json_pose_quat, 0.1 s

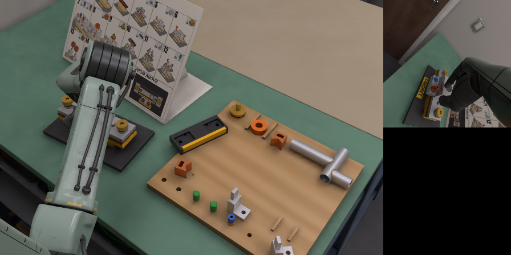R 580 183 148, 26 -3 -97, 36 93 7, 12, tips 19 34 149, 20 78 150, 8 52 90, -13 49 80. Base. Camera 15 -265 819, 64 25 -73, 36 -93 -1
{"arm": {"position": [0.580, 0.183, 0.148], "rotation": [0.129, 0.189, 0.973, 0.012], "gripper": 0.012, "thumb": [0.019, 0.034, 0.149], "index": [0.020, 0.078, 0.150], "middle": [0.008, 0.052, 0.090], "ring": [-0.013, 0.049, 0.080]}, "base": [0.000, 0.000, 0.000]}

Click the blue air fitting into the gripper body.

{"arm": {"position": [0.575, 0.163, 0.151], "rotation": [0.126, 0.265, 0.956, -0.001], "thumb": [0.020, 0.034, 0.149], "index": [0.020, 0.079, 0.150], "ring": [-0.013, 0.049, 0.079]}}
